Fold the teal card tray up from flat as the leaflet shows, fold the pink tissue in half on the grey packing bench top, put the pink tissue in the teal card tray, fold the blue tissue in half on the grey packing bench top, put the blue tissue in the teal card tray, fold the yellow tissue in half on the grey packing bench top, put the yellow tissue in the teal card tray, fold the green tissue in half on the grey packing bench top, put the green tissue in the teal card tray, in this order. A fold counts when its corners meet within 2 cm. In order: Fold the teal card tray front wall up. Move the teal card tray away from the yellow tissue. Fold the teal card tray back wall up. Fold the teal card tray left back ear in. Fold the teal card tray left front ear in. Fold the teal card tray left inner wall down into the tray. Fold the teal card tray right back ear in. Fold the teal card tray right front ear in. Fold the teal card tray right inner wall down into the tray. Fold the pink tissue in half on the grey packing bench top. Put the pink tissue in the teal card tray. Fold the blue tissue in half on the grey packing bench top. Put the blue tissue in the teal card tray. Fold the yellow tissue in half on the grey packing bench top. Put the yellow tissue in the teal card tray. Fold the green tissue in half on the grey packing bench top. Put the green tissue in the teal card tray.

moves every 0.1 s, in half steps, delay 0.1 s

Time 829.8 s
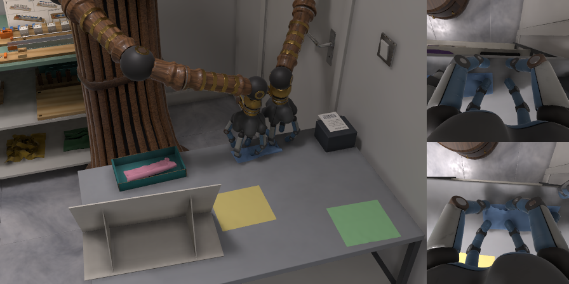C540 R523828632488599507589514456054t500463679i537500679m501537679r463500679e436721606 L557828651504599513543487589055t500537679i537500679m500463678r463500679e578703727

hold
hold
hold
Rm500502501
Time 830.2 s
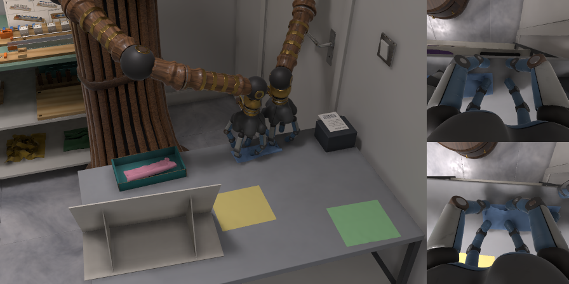C540 R523828632489599507589513456054t500463679i537500679m500536678r463500679e436720606 L558828651504599513543487589055t500537679i537500679m500463678r463500679e578702727

R497500499 Lm500500501
hold
L499498503
Rm499503501 L501498504
L502498503
L503498505
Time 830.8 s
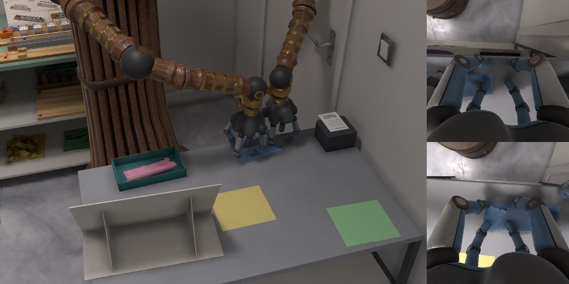C540 R523828632489599507589513456054t500463679i537500679m500536678r463500679e436720606 L558828651504599512544487589054t500537679i537500679m500463679r463500679e578702728

Rm499503502 L502498506
L502498506m500500499
Rm499504502
R496502501 L501500502
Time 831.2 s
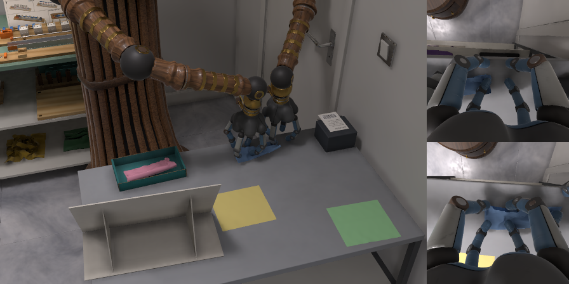C540 R523828632489599507589513456054t500463679i537500679m500536679r463500679e436720606 L559828652504599512544487589055t500537679i537500679m500463679r463500679e578702729

L498498501
hold
Rm498505502 Lm500500501
L498498501
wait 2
L497492499
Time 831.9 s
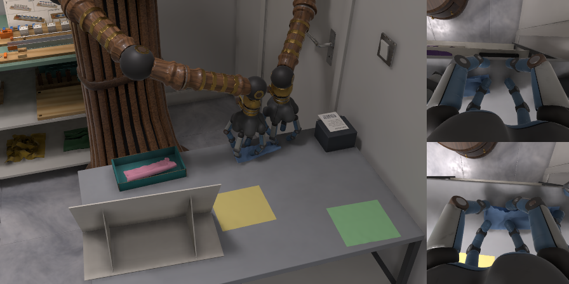C540 R523828632489599507589513456054t500463679i537500679m500536679r463500679e436720606 L559828653504599513543487589055t500537679i537500679m500463679r463500679e578702729

L497484499
R497490499m498506502 L498478501
R496476501 L497474499
R473460504501500497500m500502500 L488472489
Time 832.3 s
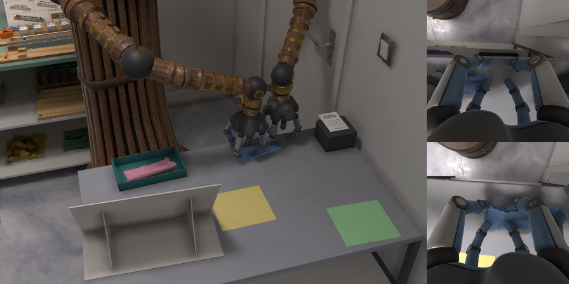C540 R523828632489599507589513456056t500463679i537500679m499539680r463500679e435720606 L559826653504599513543487589055t500537679i537500679m500463679r463500679e579700730

R446450506503500493500m501497499e449470450 L476474475499500503500
R451462502 L468476468498500504500
R477482501m501497499 L468478468498500504500e494498470
L481486479e495500475
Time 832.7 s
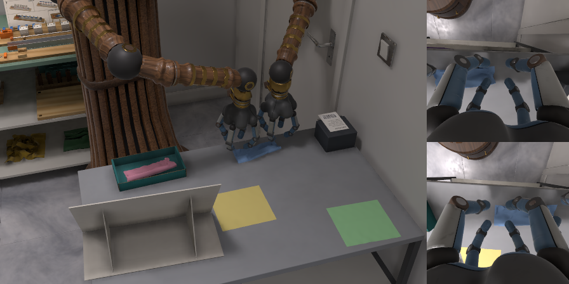C540 R516819632492599508589510456057t500463679i537500679m499539680r463500679e427714598 L555820648503599512544488589055t500537679i537500679m500463679r463500679e578699727

hold
hold
hold
hold
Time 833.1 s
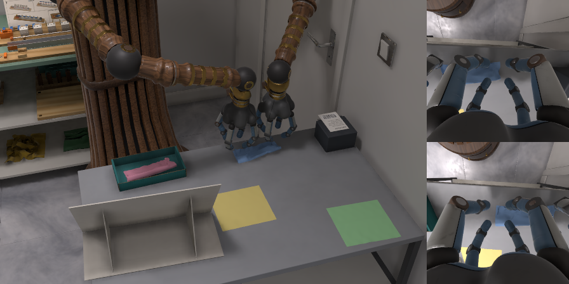C540 R516819633491599508589511456055t500463679i537500679m500538679r463500679e427714598 L553819645502599511544489589055t500537679i537500679m500463679r463500679e578698725

hold
L497498499
R497498502 L497498499
hold
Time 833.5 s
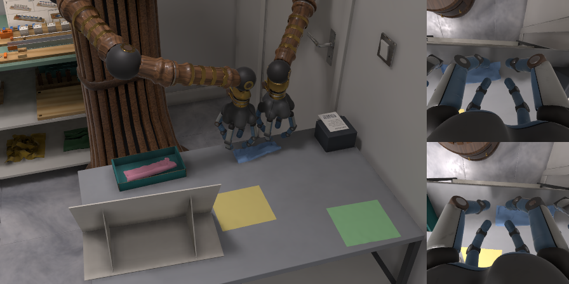C540 R515819632492599508589511456055t500463679i537500679m500538679r463500679e427714598 L553819645502599511544489589055t500537679i537500679m500463679r463500679e578698725

hold
hold
R499514498 L497514499
R502530496500498500500 L500530500500498500500
R503536498 L500538500
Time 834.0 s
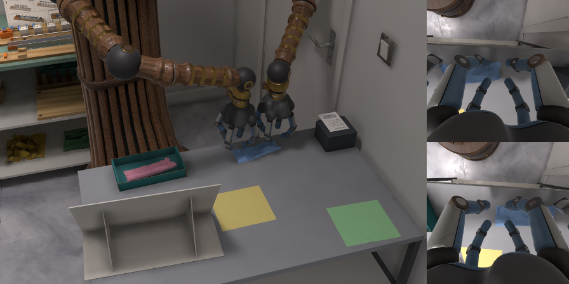C540 R515819633492599508589511456055t500463679i537500679m500538679r463500679e427715598 L553819645502599511544489589055t500537679i537500679m500463679r463500679e578699724

R502534499 L500534500
R500526500 L498524501
R497514499 L498514501
R496506501
